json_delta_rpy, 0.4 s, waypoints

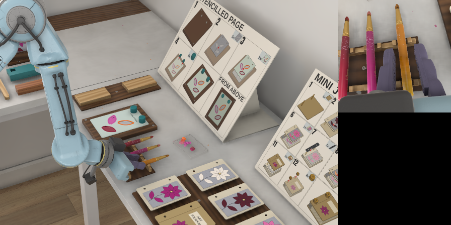R 555 -116 38, 86 -1 -51, -2 -100 -1, 24. Camera 87 -1064 935, 42 70 -58, 86 -50 2

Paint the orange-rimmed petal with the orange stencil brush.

{"arm": {"position": {"x": -1.1, "y": -2.0, "z": -16.3}, "rotation": {"roll": 0.3, "pitch": 0.6, "yaw": 0.0}}}
